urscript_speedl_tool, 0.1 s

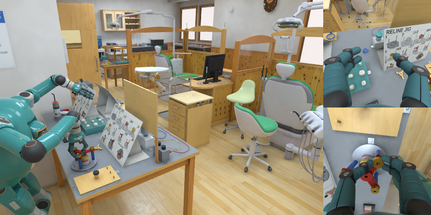R -481 698 1108, 2 100 0, -74 2 -67, 16, tips 0 -16 146, 12 17 147, -12 17 147. L -520 487 1554, 80 57 18, 25 -5 -97, 73, tips 0 46 145, 12 -45 147, -12 -44 147. Base. Camera 801, 0 35 94, 100 1 0

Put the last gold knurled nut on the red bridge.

speedl(in_tool([0.007, 0.002, 0.000, 0.01, 0.00, 2.09]), a=5) # right
rq_move(252) # right
set_thumb([0.000, 0.000, 0.000]) # right
set_index([0.000, 0.000, 0.000]) # right
set_middle([0.000, 0.000, 0.000]) # right
speedl(in_tool([0.000, 0.000, 0.000, 0.00, 0.00, 0.00]), a=5) # left
rq_move(106) # left
set_thumb([0.000, 0.000, 0.000]) # left
set_index([0.000, 0.000, 0.000]) # left
set_middle([0.000, 0.000, 0.000]) # left
set_base([0.000, 0.000, 0.00])
